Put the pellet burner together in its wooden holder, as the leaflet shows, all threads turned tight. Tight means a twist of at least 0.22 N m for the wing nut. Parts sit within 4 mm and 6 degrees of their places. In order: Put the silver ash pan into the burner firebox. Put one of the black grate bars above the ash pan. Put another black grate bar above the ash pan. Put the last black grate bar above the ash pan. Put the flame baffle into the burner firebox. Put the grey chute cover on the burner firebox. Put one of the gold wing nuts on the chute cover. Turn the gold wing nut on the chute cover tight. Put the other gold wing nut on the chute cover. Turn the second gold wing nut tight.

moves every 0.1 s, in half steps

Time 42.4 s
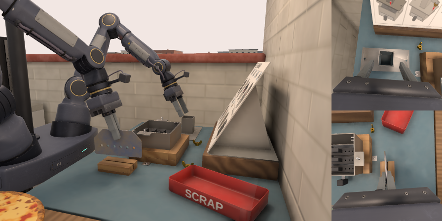C511 R466551417534594493481500402003e396453380 L521556513544589485468500405074e436457544

R510440512500462500500
R515444516500464500500
R522448521502464499500
R527450524502462499500
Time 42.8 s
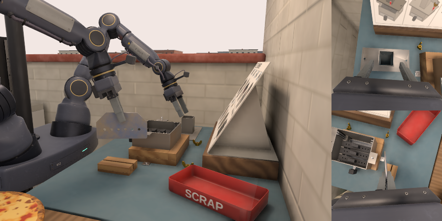C511 R470539420534594503508500400003e391452378 L521556513544589485468500405074e436458544

R529456526500464500500
R532462530500464500500
R535466533499464498500
R539470535499464498500
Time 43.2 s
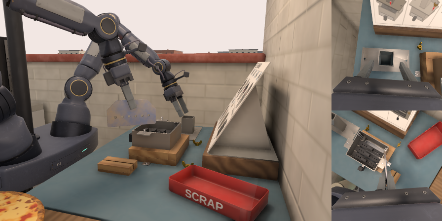C511 R477531427532594512534500406003e397454376 L521556513544589485468500405074e436458544

R540474537500464500500
R540480537502464499500
R542484538502464499500
R542488538502462499500
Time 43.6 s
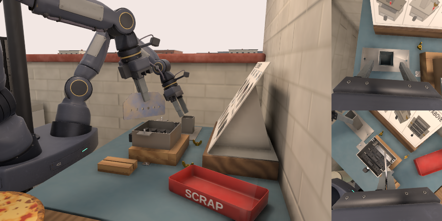C511 R486527435528594520558500419003e409459375 L521556513544589485468500405074e436457544

R542492538500464500500
R540496537499464498500
R542500538499464498500
R540508537502464499500
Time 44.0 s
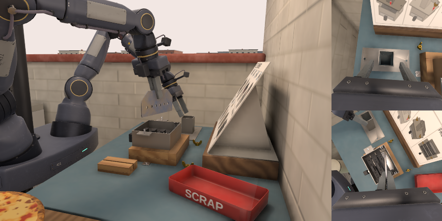C511 R495527443521594526578500437003e423467377 L521556513544589485468500405074e436457544

R540514537502464499500
R536520532502464499500
R531528529500464500500
R522536521500470500500
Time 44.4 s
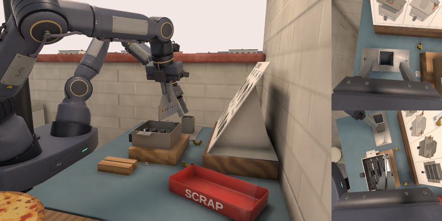C511 R504531450513594531592500461003e436476382 L521556513544589485468500405074e436457544

R510536512500478500500
R501522502502488499500
hold
R496498498
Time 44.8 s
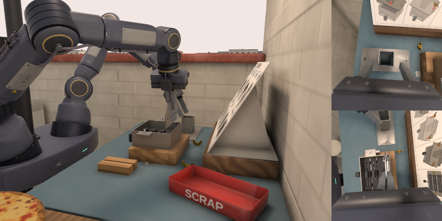C511 R505537452510594533596500471003e439480382 L521556513544589485468500405074e436457544

hold
hold
hold
R497506497
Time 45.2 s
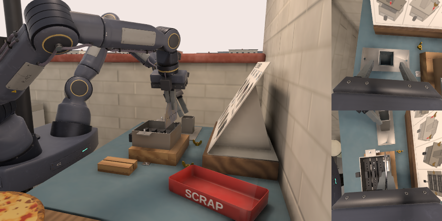C511 R505537452510594533596500470003e439480382 L521556513544589485468500405074e436457544

R496514495499498498500
R496518495
R496516498500500500500
R497510500
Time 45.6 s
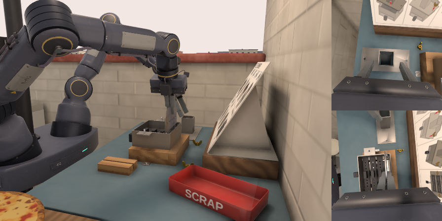C511 R505541452510594533596500471003e440481381 L521556513544589485468500405074e436457544

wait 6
R496496498
hold
hold
hold
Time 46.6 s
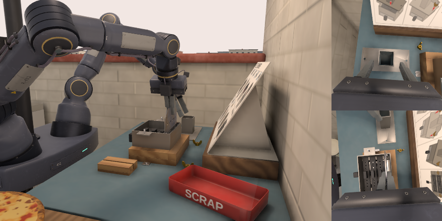C511 R505541451510594533596500471003e440482381 L521556513544589485468500405074e436457544

R497510497
R497524497
R497532497
R497530500
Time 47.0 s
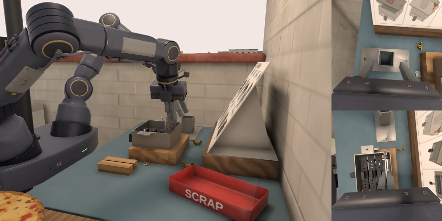C511 R505546451510594533596500471003e440483380 L521556513544589485468500405074e436457544

R497526500
R497520500
hold
hold
